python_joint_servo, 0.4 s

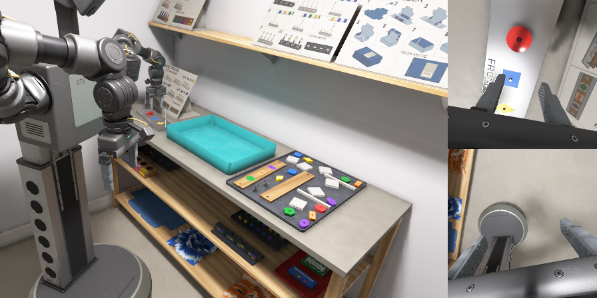R joints 135 38 -119 128 -69 27 169, 419 -260 300, 0 0 -100, 13 -99 0, 110. L joints 77 133 -112 79 -60 14 3, -99 765 80, 0 0 -100, 57 82 0, 52. Torso joints 740. Base. Camera 866 -831 733, -27 85 -44, 93 34 9
right.servo_j([2.348, 0.659, -2.072, 2.237, -1.208, 0.471, 2.951])
right.gripper.move(0.110)
left.servo_j([1.346, 2.319, -1.953, 1.380, -1.053, 0.246, 0.057])
left.gripper.move(0.052)
torso.move(0.740)
base.move(0.000, 0.000, 0.000)

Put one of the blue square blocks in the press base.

right.servo_j([2.348, 0.658, -2.071, 2.236, -1.208, 0.472, 2.951])
left.servo_j([1.316, 2.250, -1.735, 1.675, -1.195, 0.121, 0.474])
left.gripper.move(0.049)
